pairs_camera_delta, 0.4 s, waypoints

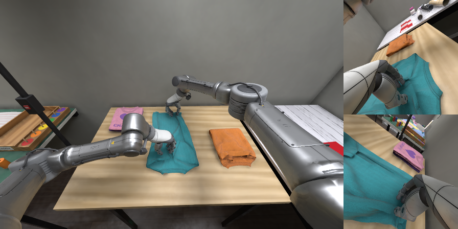R 18 -3 822, 17 76 63, -98 9 16, 19, tips 16 33 135, 25 69 135, 6 68 135, -12 69 132. L -30 178 597, 0 76 65, -92 26 -30, 26, tips 15 -29 134, 25 -71 136, 7 -71 135, -11 -72 132. Base. Camera 559, 0 -76 -65

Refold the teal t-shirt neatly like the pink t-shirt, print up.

R: position x=-92 y=-28 z=-16 rotation rx=+1.2 ry=-0.3 rz=+10.5 grip=+3 thumb thumb_x=+0 thumb_y=-1 thumb_z=+0 index index_x=+0 index_y=+0 index_z=+0 middle middle_x=+0 middle_y=+1 middle_z=+0 | L: position x=+0 y=+0 z=+0 grip=+1 thumb thumb_x=-1 thumb_y=+0 thumb_z=+0 index index_x=+0 index_y=+0 index_z=+0 middle middle_x=+0 middle_y=+0 middle_z=+0 ring ring_x=+0 ring_y=+0 ring_z=+0 | base forward=+0 left=+0 turn_left=+0.0
